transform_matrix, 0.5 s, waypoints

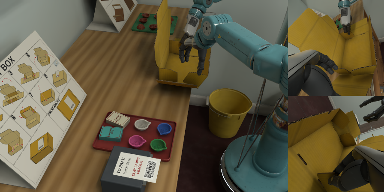R 524 -118 53, 39 0 -92, 6 100 3, 0, tips 15 41 124, 16 52 126, 6 45 63. L 460 195 154, 1 0 -100, -62 78 -1, 72, tips 15 -3 125, 21 -91 125, 4 -90 125. Base. Camera 443 1048 700, 17 -75 -64, -98 -22 0
right matrix: -0.919 0.059 0.390 0.524 0.066 0.998 0.003 -0.118 -0.389 0.029 -0.921 0.053; gripper: 0.000; thumb: 0.015 0.041 0.124; index: 0.016 0.052 0.126; middle: 0.006 0.045 0.063
left matrix: -0.782 -0.623 0.014 0.460 -0.623 0.782 -0.002 0.195 -0.010 -0.011 -1.000 0.154; gripper: 0.072; thumb: 0.015 -0.003 0.125; index: 0.021 -0.091 0.125; middle: 0.004 -0.090 0.125
base: 0.000 0.000 0.000

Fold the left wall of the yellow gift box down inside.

right matrix: -0.918 0.067 0.390 0.525 0.070 0.998 -0.007 -0.119 -0.390 0.021 -0.921 0.050; thumb: 0.022 0.077 0.103; index: 0.025 0.016 0.103
left matrix: -0.540 -0.834 0.116 0.434 -0.842 0.536 -0.069 0.289 -0.005 -0.135 -0.991 0.128; thumb: 0.015 -0.003 0.124; index: 0.021 -0.090 0.125; middle: 0.004 -0.091 0.125
